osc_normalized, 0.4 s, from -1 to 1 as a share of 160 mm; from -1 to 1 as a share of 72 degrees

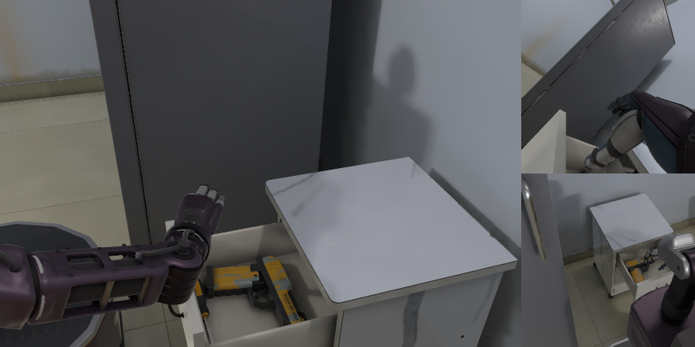R 421 -211 183, 25 58 -77, 31 71 64, 78, tips 13 -6 104, 18 84 105, 4 85 105, -10 85 102, -23 83 88. Camera 321 -865 708, 25 80 -55, 96 -30 1

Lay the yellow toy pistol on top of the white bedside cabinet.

[0.212, 0.066, -0.178, -0.184, 0.093, 0.084, -0.95, 0.000, 0.000, 0.000, 0.000, 0.000, 0.000, 0.000, 0.000, 0.000, 0.000, 0.000, 0.000, 0.000, 0.000, 0.000]
